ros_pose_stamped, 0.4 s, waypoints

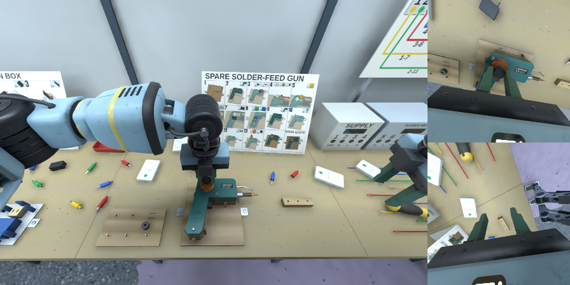R 383 -395 164, 0 0 -100, -97 25 0, 50. L 450 20 105, 0 0 -100, 5 -100 0, 25. Base. Head 0 45. Camera 201 0 497, 71 0 -71, 0 -100 0
right_pose: {position: {x: 0.3826, y: -0.3953, z: 0.1643}, orientation: {x: -0.613, y: 0.790, z: 0.001, w: 0.002}}
right_gripper: {position: 0.0497}
left_pose: {position: {x: 0.4497, y: 0.0202, z: 0.1051}, orientation: {x: -1.000, y: -0.023, z: 0.001, w: 0.001}}
left_gripper: {position: 0.0248}
base: {forward: 0.0000, left: 0.0000, turn_left: 0.000}
head: {pan: -0.002, tilt: 0.786}

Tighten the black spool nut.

right_pose: {position: {x: 0.3829, y: -0.3955, z: 0.1640}, orientation: {x: -0.613, y: 0.790, z: 0.001, w: 0.002}}
left_pose: {position: {x: 0.4497, y: 0.0204, z: 0.1051}, orientation: {x: -0.911, y: 0.413, z: 0.000, w: 0.001}}
left_gripper: {position: 0.0193}
base: {forward: -0.0002, left: 0.0002, turn_left: 0.000}
head: {pan: -0.001, tilt: 0.784}
